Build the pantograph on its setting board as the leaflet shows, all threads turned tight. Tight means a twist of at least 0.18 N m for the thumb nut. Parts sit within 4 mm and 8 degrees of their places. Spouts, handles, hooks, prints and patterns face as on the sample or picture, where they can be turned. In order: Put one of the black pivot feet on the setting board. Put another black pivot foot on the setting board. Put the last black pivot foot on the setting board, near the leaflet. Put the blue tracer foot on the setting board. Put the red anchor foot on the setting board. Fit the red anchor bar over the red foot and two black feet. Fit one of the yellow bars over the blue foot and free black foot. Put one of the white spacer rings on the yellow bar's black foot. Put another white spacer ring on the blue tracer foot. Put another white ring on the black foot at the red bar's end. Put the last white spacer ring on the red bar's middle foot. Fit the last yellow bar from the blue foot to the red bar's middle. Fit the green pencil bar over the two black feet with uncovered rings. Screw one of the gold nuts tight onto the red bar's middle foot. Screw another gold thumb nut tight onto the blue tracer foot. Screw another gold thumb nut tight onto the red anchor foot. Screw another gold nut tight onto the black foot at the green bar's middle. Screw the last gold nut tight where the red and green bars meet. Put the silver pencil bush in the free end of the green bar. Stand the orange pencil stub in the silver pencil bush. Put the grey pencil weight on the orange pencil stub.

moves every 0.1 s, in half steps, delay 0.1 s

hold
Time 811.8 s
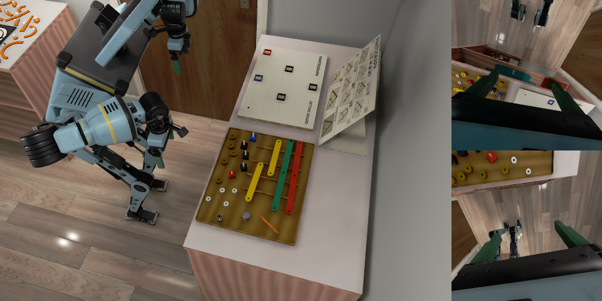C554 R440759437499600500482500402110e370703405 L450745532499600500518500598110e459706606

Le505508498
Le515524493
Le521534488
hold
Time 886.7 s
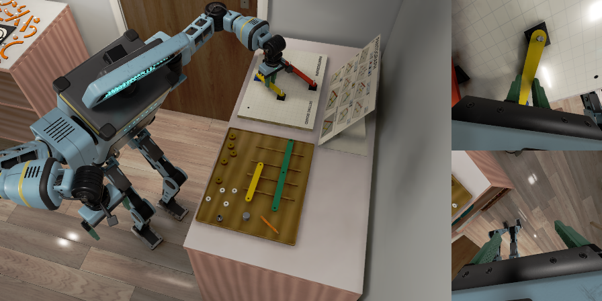C554 R405759375499600501437500422110e328703379 L538806562496600504420500440024e482749610

hold
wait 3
L499476496
L494454487e505504498
L480462455e516508491
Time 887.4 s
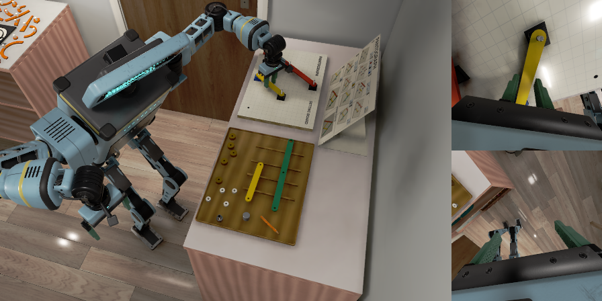C554 R405759375499600501437500422110e328703379 L538804562496600504420500440032e482749610

L467484420
L460494403498500499500
L458498402
L458500402
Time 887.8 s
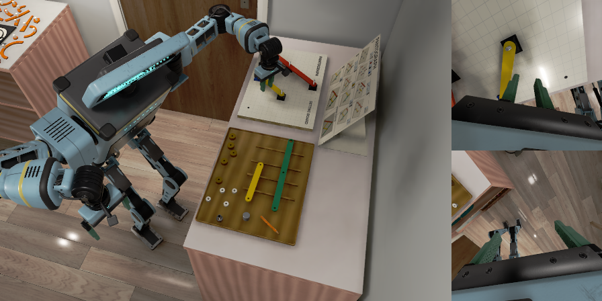C554 R405759375499600501437500422110e328703379 L532799547497600504420500440032e487750606

L458500402
L460500403
L459500400498500499500
L459500400
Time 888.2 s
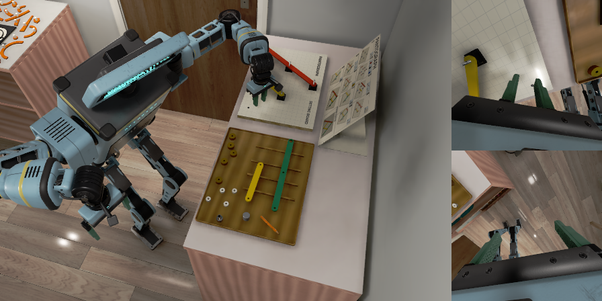C554 R405759375499600501437500422110e328703379 L524799526497600504420500440032e498750595

L458500402e554498421
L458500402e550494420
L460500403498500499500
L460500405
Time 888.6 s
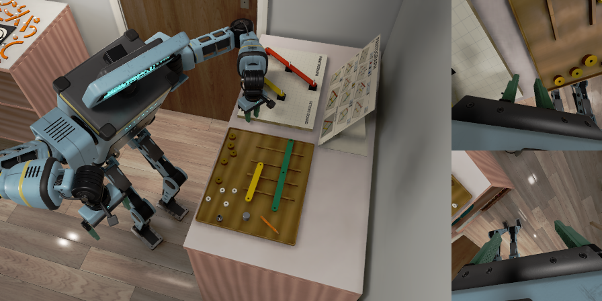C554 R405759375499600501437500422110e328703379 L515799504498600503420500440032e510750578

L458500402
L460500403498500499500
L459500400e521496395
L458500402e514492397
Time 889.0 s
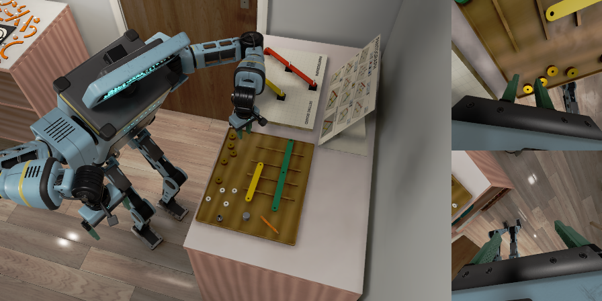C554 R405759375499600501437500422110e328703379 L506799482499600503420501440032e518751557

L458500402
L460502403498500499500
L460502403
L460504405
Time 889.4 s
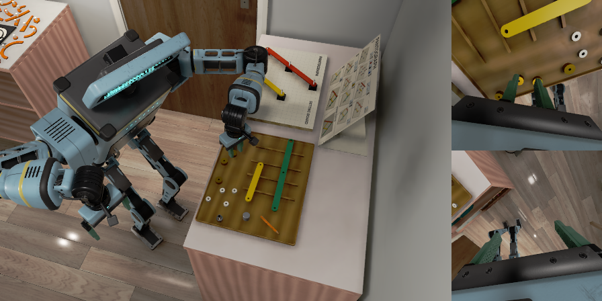C554 R405759375499600501437500422110e328703379 L497799461499600502420501440032e520750533

L460508405
L462518406498500499500
L466528416
L475532440
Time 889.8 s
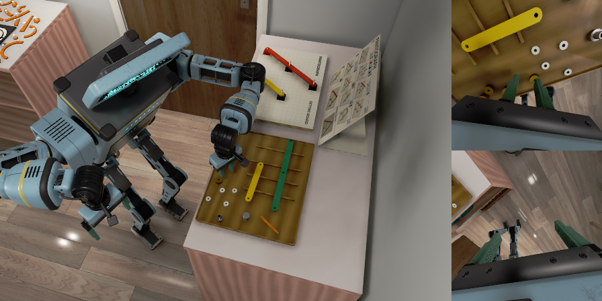C554 R405759375499600501437500422110e328703379 L488801440499600502420501440032e515751511

L486530467
L496520488
L499512497
hold
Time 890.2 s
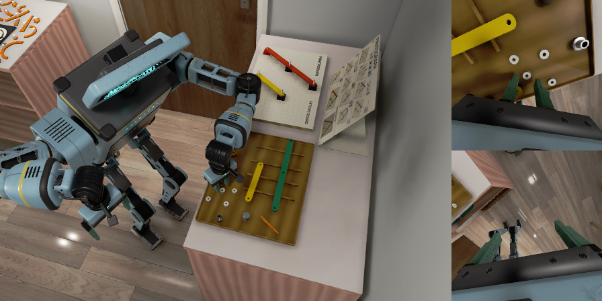C554 R405759375499600501437500422110e328703379 L485807431500600502420501440032e511754502

hold
hold
hold
hold
L500518500e500500500
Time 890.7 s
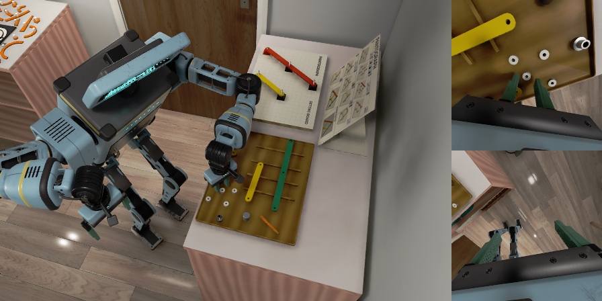C554 R405759375499600501437500422110e328703379 L485808431500600501420501440032e511755503

L502534501
L502532501
L500518500498500499500
hold
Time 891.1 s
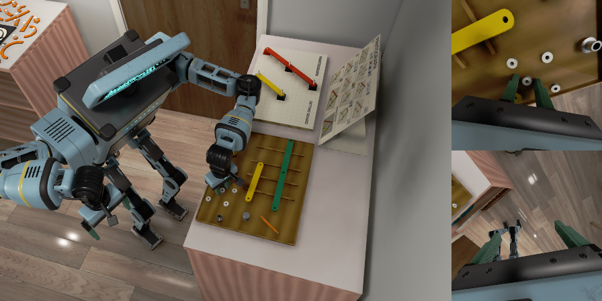C554 R405759375499600501437500422110e328703379 L485813431500600501420501440032e511756503

L500502500
hold
L500500500500500500482
L500500500
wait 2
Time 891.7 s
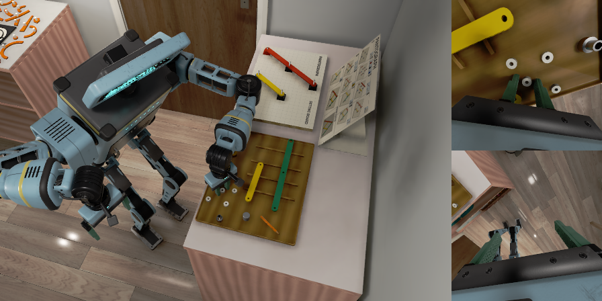C554 R405759375499600501437500422110e328703379 L485814431500600501420501440032e511757503

hold
hold
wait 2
L500472500500500500504
L502440505
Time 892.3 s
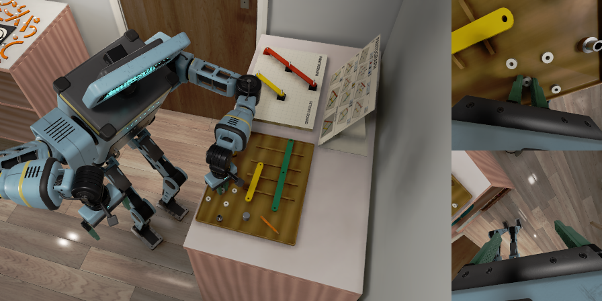C554 R405759375499600501437500422110e328703379 L485813431500600501420501440017e511757503

L513420524
L526420545
L540436567
L549458583
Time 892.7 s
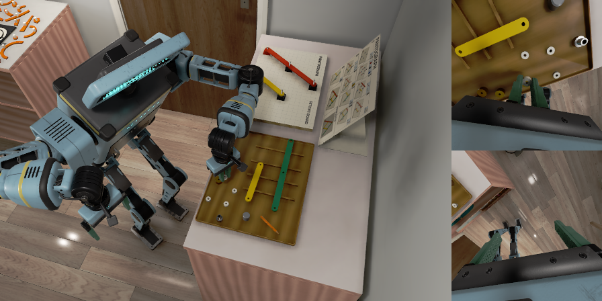C554 R405759375500600501437500422110e328703379 L489797438500600500420500440017e514749508

L554478594
L555488596
L555494596
L555498596e505500604
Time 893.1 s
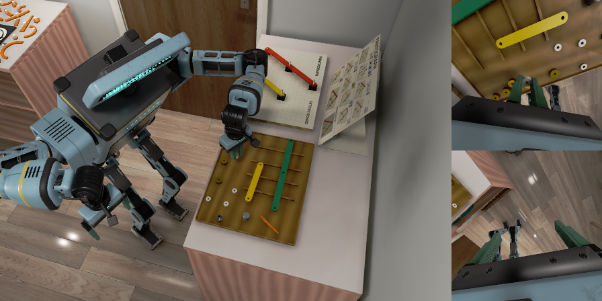C554 R405759375500600501437500422110e328703379 L500792458500600500420500440017e519748529

L555500596e498500606
L555500596e491500603
L556500594e485504596
L556500594e478502596
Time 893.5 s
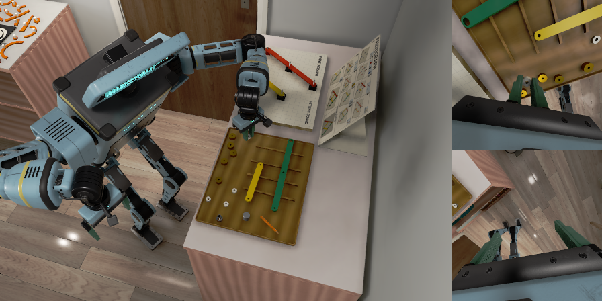C554 R405759375500600501437500422110e328703379 L512792479500600500420500440017e519748552

L555502596e473504594
L556500594e468504589
L556500594e464502583
L555500596
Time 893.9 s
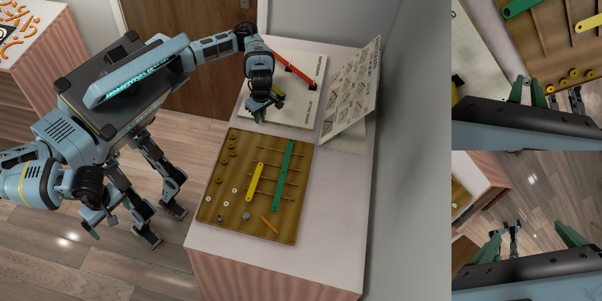C554 R405759375499600501437500422110e328703379 L524792500499600500420499440017e513749573

L557500597
L557502597
L556500594
L556502594
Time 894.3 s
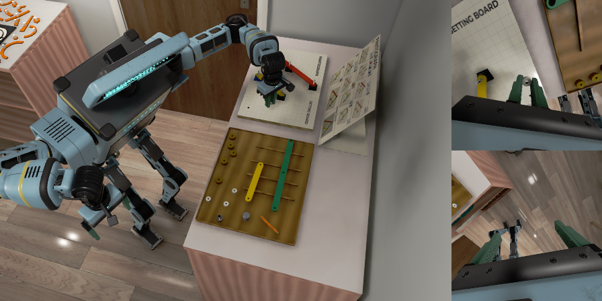C554 R405759375499600501437500422110e328703379 L536792521499600500420499440017e504749588

L554508594
L552512591
L542516572
L527518548
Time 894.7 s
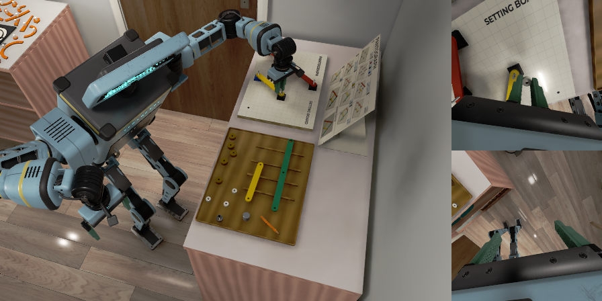C554 R405759375500600501437500422110e328703379 L547794541499600500420499440017e497750597

L513516522
L506510508
hold
L500502500
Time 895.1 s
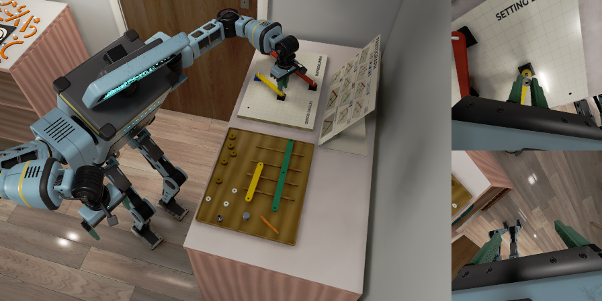C554 R405759375499600501437500422110e328703379 L550797546499600500420499440017e495750599

hold
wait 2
L500502500
L501506498
L500510500
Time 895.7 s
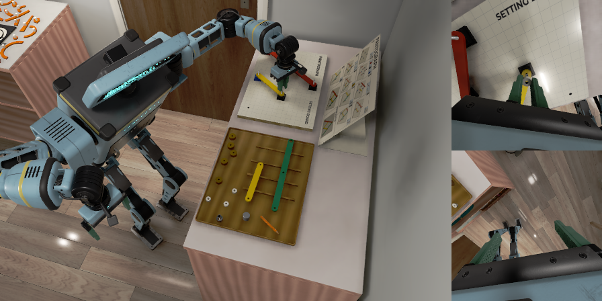C554 R405759375499600501437500422110e328703379 L550797546499600500420499440017e495750599

L500512500
L500514500
L500518500
L500522500
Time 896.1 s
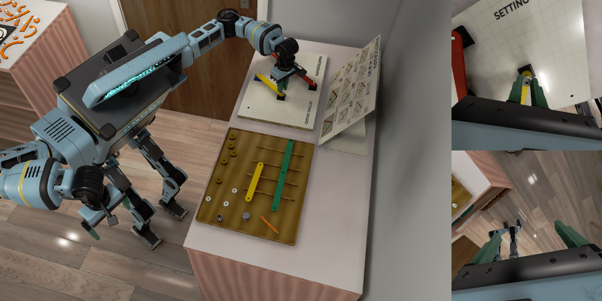C554 R405759375499600501437500422110e328703379 L550800546499600500420499440017e495750599

L500520500
L500514500
hold
L500502500
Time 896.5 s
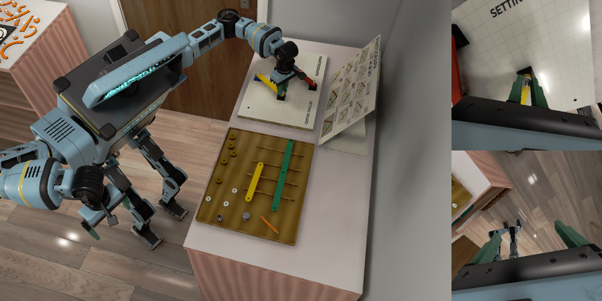C554 R405759375499600501437500422110e328703379 L550804546499600500420500440017e495751599

hold
hold
L498500499500500500510
hold
L500500500
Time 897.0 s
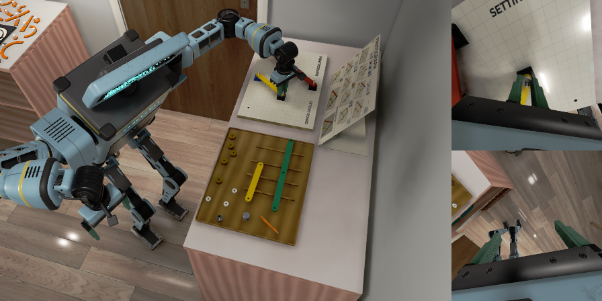C554 R405759375499600501437500422110e328703379 L550804546499600500420500440024e495751599

hold
hold
hold
L500474500
L498448495
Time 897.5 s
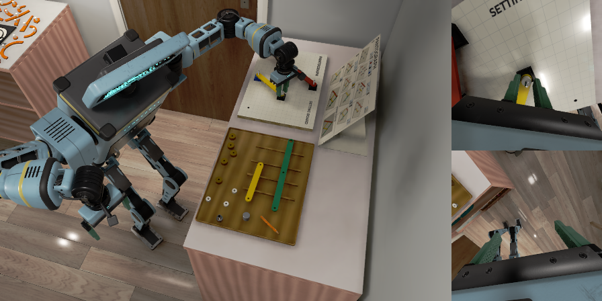C554 R405759375499600501437500422110e328703379 L550804546499600500420499440027e495751599

L485440469
L472448441
L462468421
L456484410e532494463
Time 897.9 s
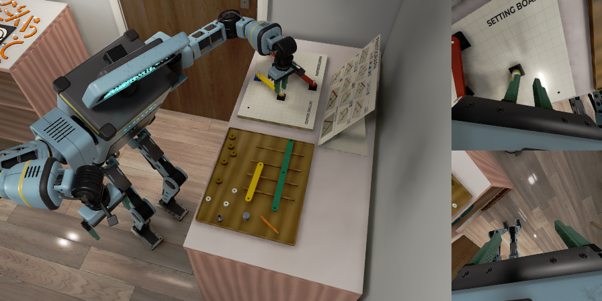C554 R405759375499600501437500422110e328703379 L546792537500600500420500440027e497750597

L453494405e536492458
L453496405e539492450
L453500405
L453498405
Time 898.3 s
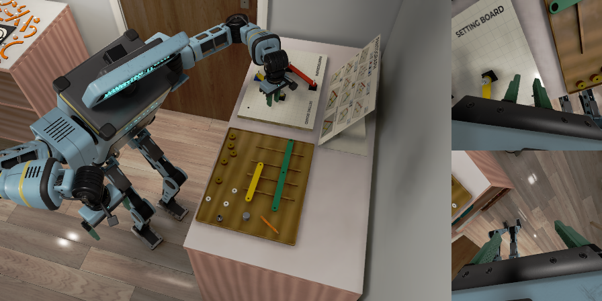C554 R405760375499600501437500422110e328703379 L536790516500600501420500440027e505749587

L455500407
L453502405500502500503
L453502405
L453500405
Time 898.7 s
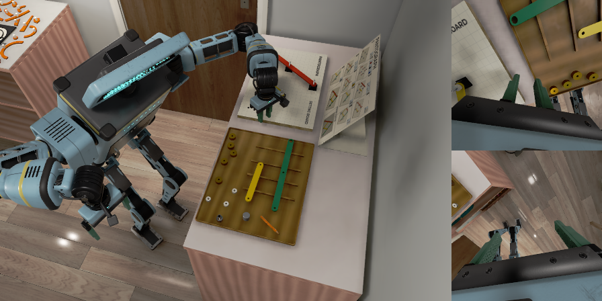C554 R405759375499600501437500422110e328703379 L526790496500600501420501441030e513748572

L455500405e524494415
L455500405e518488413
L453500405
L453500405
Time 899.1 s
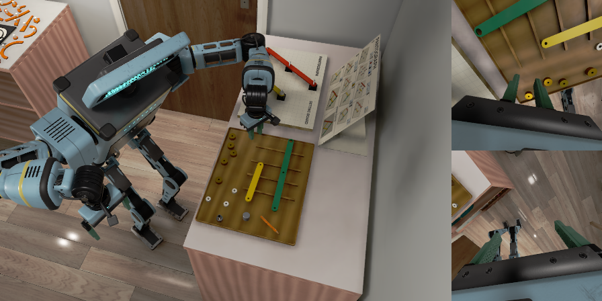C554 R405759375499600500437500422110e328703379 L516790475500600501420501441030e519747553

L453500405
L453498405
L453500405
L455502405
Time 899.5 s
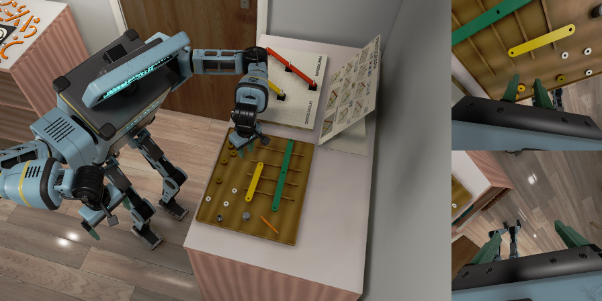C554 R405759375499600501437500422110e328703379 L506790454500600501420501441030e519747531

L455504405
L455508407
L455518407e464496411
L455528412e460504416
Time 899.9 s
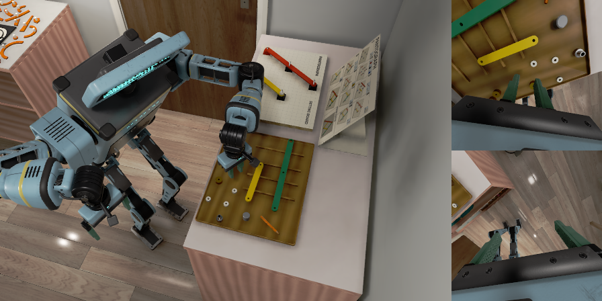C554 R405759375499600501437500422110e328703379 L496792433500600501420501441030e514747509

L462546423e462520429
L469562438
L484558462
L495542483
